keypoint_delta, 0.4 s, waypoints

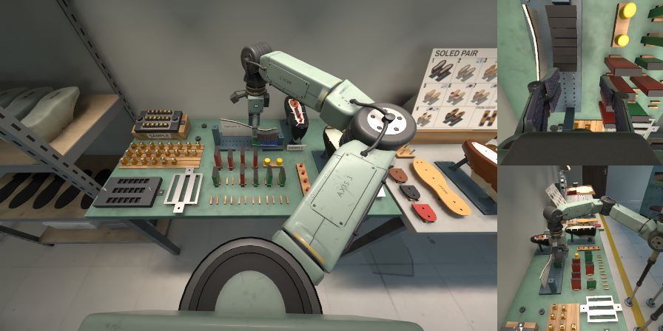R 23 412 538, 0 100 1, 1 1 -100, 63. Base. Head 1 50. Camera 543, 0 77 64, 100 0 0

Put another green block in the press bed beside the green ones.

R503496350500500498500499498 B500500500
